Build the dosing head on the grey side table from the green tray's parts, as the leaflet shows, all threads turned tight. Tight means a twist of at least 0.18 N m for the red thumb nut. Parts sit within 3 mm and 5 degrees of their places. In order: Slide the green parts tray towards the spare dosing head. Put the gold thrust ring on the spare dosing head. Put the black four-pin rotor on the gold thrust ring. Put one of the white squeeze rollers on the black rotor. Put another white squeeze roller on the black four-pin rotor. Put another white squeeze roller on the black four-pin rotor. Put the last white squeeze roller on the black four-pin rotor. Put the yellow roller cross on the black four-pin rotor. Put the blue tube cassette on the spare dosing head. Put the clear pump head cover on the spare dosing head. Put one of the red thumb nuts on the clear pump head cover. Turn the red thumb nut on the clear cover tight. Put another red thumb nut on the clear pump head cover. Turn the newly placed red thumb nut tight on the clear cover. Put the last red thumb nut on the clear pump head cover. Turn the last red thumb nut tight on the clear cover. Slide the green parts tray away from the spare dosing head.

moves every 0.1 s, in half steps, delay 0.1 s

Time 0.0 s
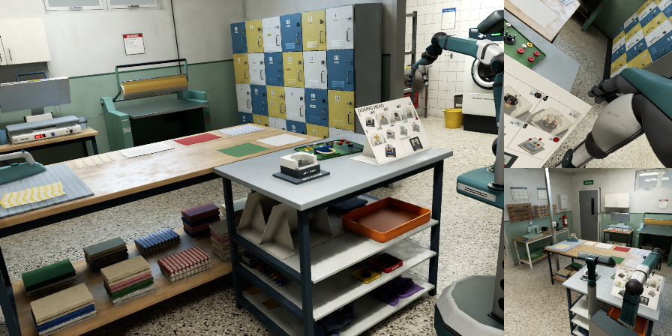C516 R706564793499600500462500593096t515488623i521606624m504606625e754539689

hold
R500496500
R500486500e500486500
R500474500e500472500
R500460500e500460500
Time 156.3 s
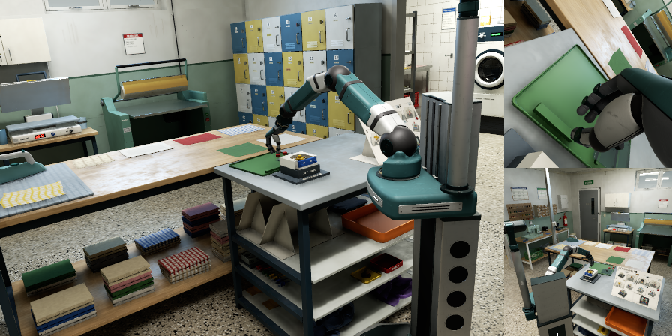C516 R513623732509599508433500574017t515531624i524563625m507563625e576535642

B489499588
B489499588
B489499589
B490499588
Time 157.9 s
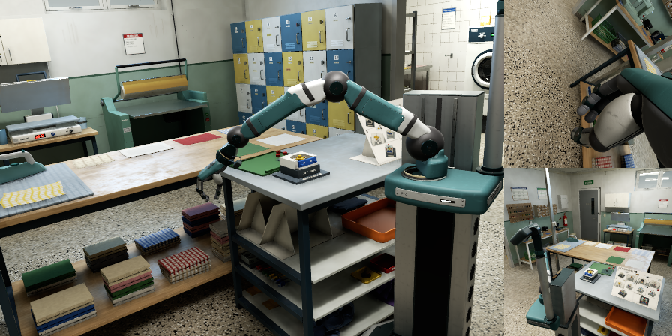C516 R455623594499599511400500494017t515531624i524563625m507563625e564535586

B497499529
R500500502 B497499522
B498499514
R500500502 B499500506
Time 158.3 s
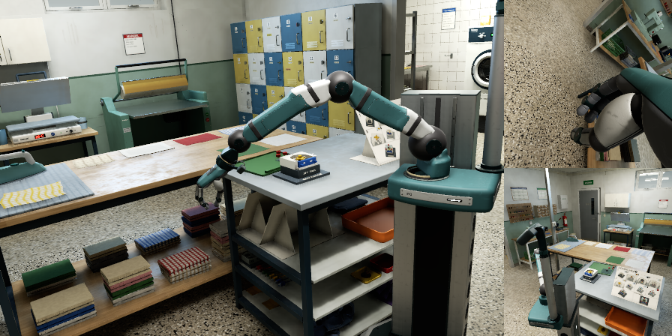C516 R457623579498599511401500485017t515531624i524563625m507563625e566535580

B502500500
B505499495
B509499490
B513499487
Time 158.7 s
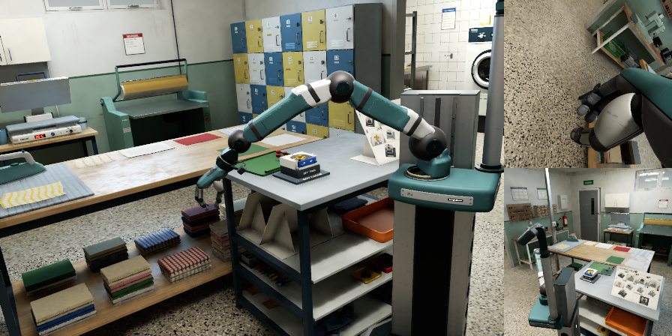C516 R456623578498599511401500485017t515531624i524563625m507563625e566535580

B518499483
B522499479
R498500502 B526499475
B530499471
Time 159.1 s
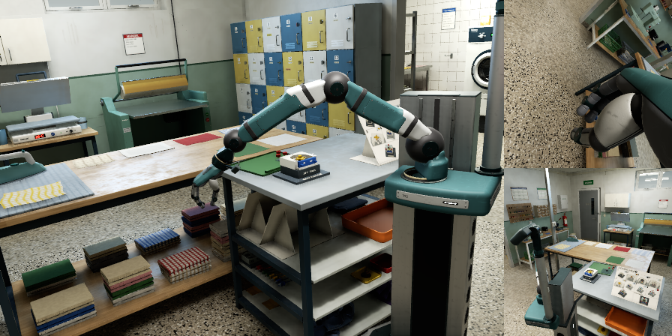C516 R452623583499599512400500491017t515531624i524563625m507563625e561535579

B534499467
B537499462
B541498458
B544498453
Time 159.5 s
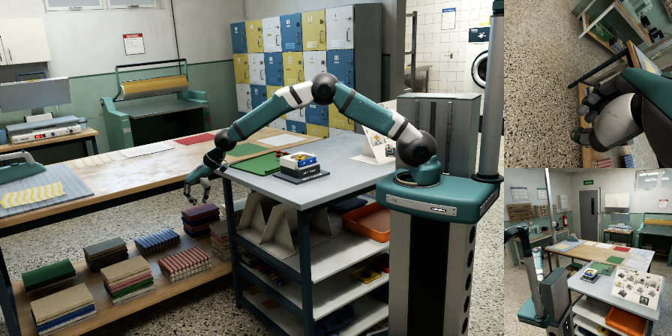C516 R444623592500599512400500501017t515531624i524563625m507563625e552535576

B548498449
R500502500 B551498446
B555497441
B557497438
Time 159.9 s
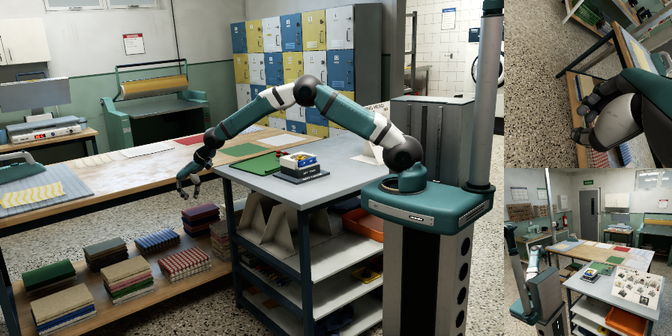C516 R434623606502599512401500516017t515531624i524563625m507563625e539535574

B560496435
R500500502 B563496432
B565496429
B567495427
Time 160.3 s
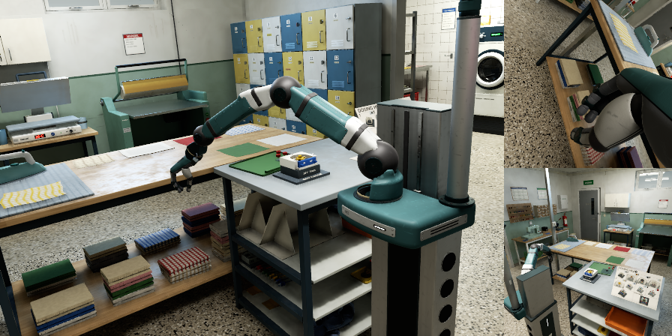C516 R425623627504599511406500535017t515531624i524563625m507563625e521535575

B570495423
B572495422
B573494421
B575494418
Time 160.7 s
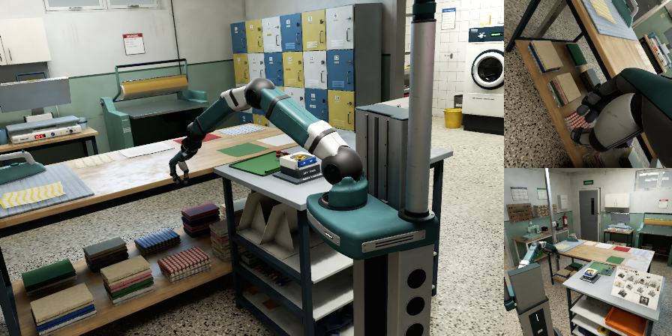C516 R419623652506599510416500554017t515531624i524563625m507563625e502535580

B576494417
B577494418
B578493415
R502500502 B579493415
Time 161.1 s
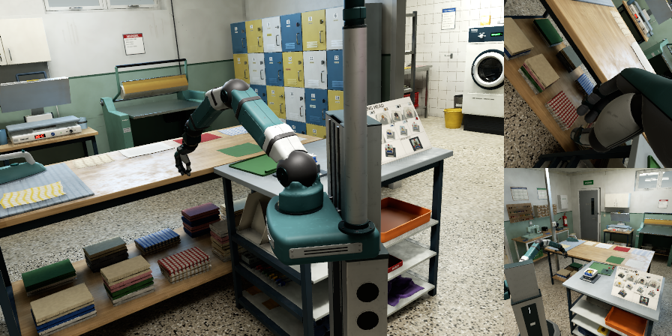C516 R420623680509599508432500573017t515531624i524563625m507563625e483535591

B579493415
B579494417
B579494417
B578493416
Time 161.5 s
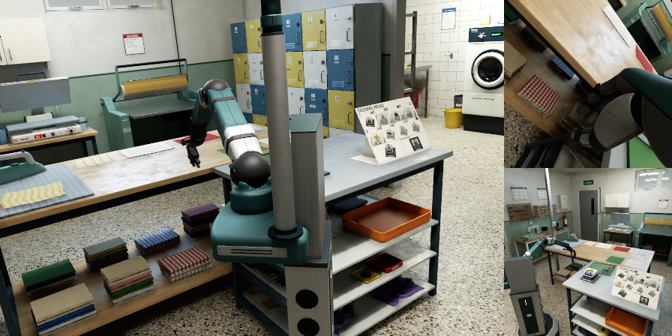C516 R428623709510599506452500588017t515531624i524563625m507563625e466535606

B577493416
B577494419
B577494421
B575494420
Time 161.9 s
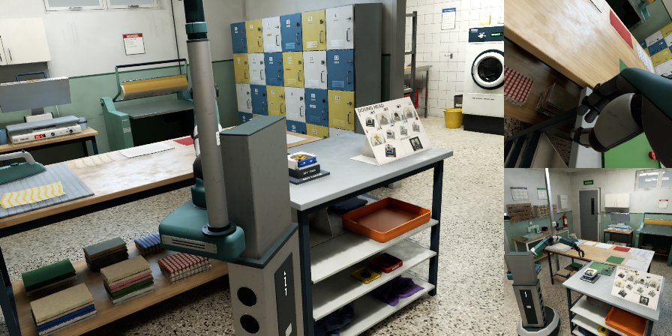C516 R443623734511599503476500597017t515531624i524563625m507563625e454535625

B573494422
B572495425
B570495427
B568495429
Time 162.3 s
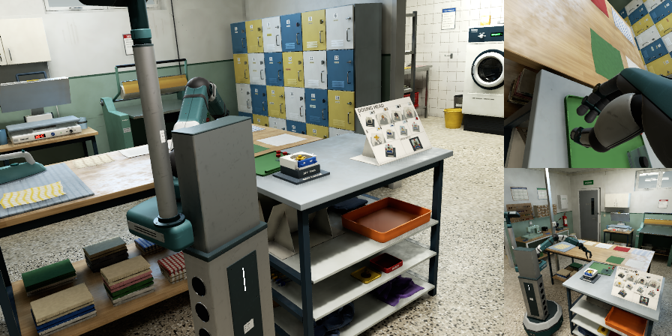C516 R462623754512599500500500600017t515531624i524563625m507563625e447535645

R502500500 B566496431
B564496434
B561496436
B558496438
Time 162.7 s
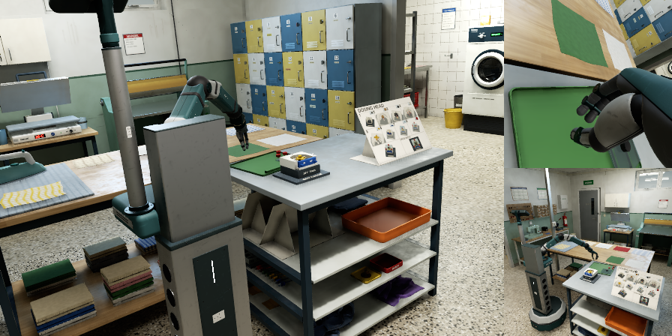C516 R482623768512599497521500598017t515531624i524563625m507563625e445535665

B555497443
R500500500 B552497447
B549498451
R500500500 B545498454
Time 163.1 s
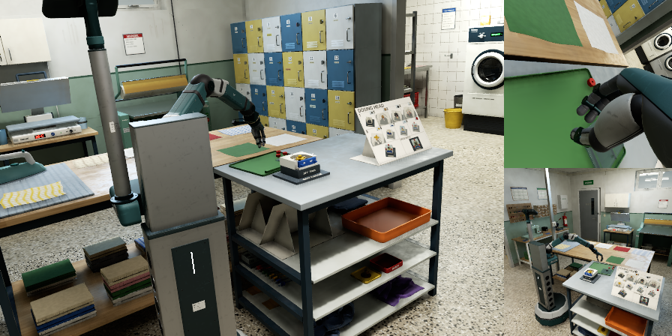C516 R502623775511599495538500592017t515531624i524563625m507563625e447535681

B542498457
B539499460
B535499466
B531499469
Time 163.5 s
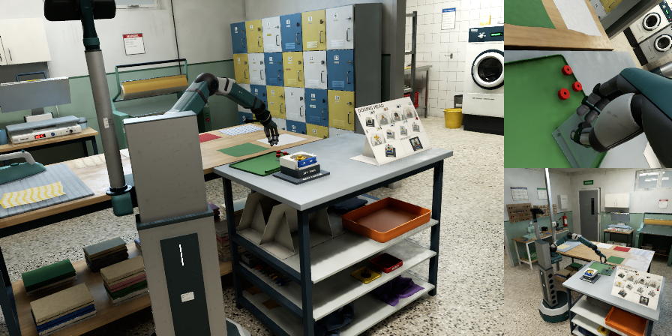C516 R518623779510599494551500586017t515531624i524563625m507563625e450535693

R500498498 B527499472
B523500478
R498500502 B518500482
B515500485
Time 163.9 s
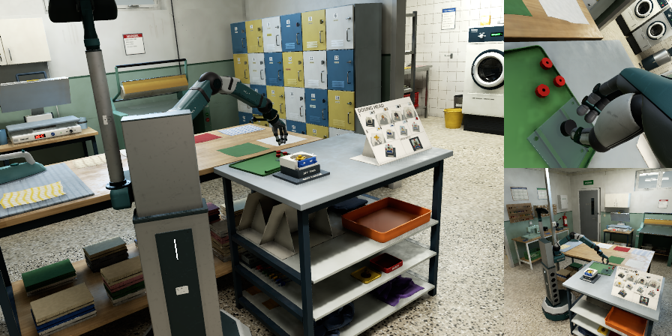C516 R528623781509599493558500581017t515531624i524563625m507563625e453535701

B511500487
B506500492
hold
hold
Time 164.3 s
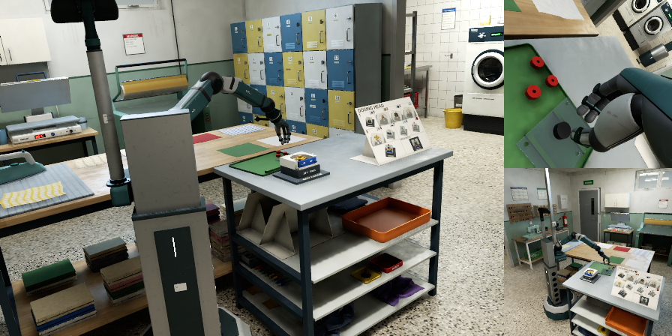C516 R531624782509599493561500580017t515531624i524563625m507563625e454535704

R508512502t500492500i500507500m500507500 B500500500
R516524508t500489500i500511500m500511500
R520528508500502500500
R518524506
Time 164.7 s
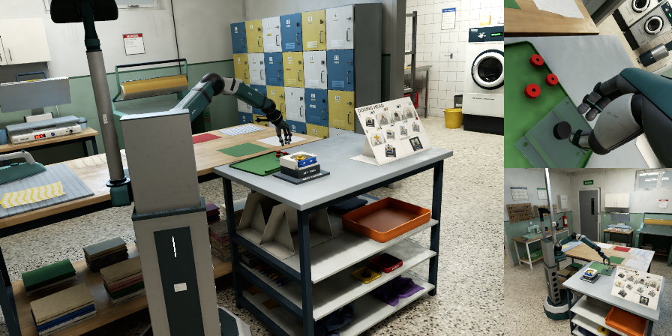C516 R533626782509599493561500580029t515525624i524569625m507569625e455537705

R512512502
R504506502
hold
hold
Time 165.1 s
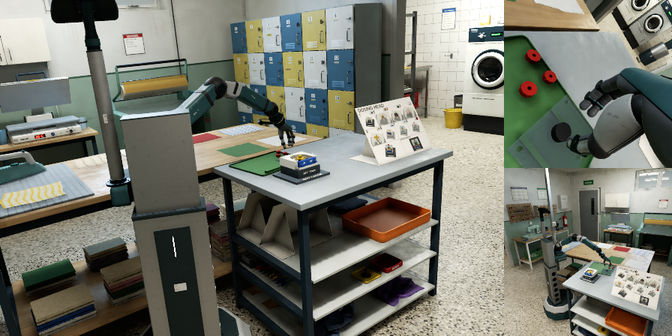C516 R535629783509599493561500579039t515520624i524574625m507574625e457541706

R502516498
R502534496
R502542494
R502538496
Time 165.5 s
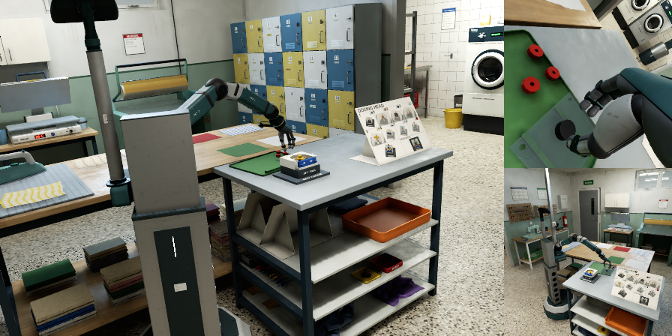C516 R535634783509599493561500579039t515520624i524574625m507574625e458542707

R502534498
R500532498
R500522500
R500516500
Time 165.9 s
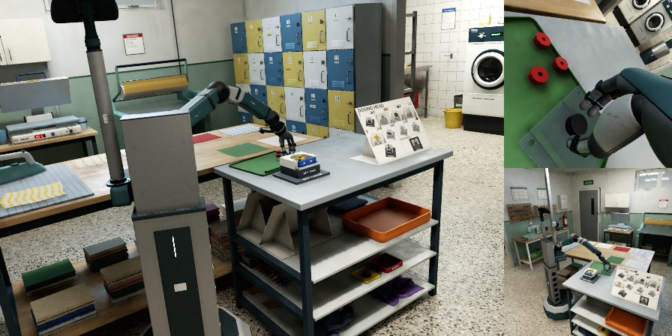C516 R536640782509599493561500579039t515520624i524574625m507574625e459546708

R500510500
hold
hold
hold
Rt500505500i500496500m500495500
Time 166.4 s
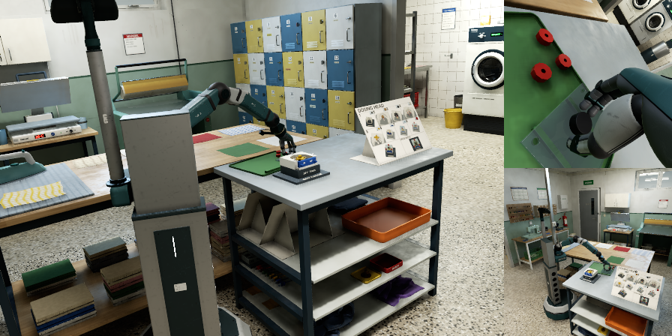C516 R536642782509599493561500579039t515520624i524574625m507574625e460547708

hold
Rt500505500i500496500m500495500
Rt500504500i500496500m500495500
Rt500504500m500495500
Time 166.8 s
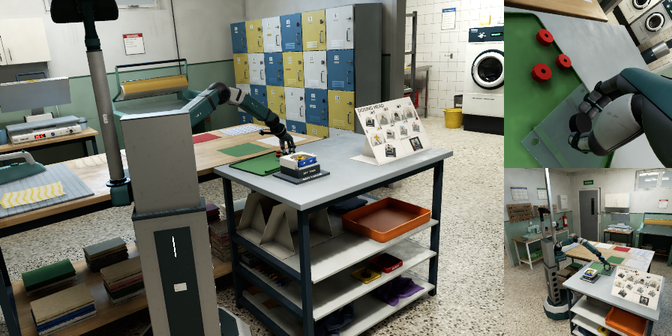C516 R536642782509599493561500579030t515525624i524570625m507569625e460547708

Ri500496500m500494500
Rt500499500i500496500m500500499
Ri500496500
Ri500496500
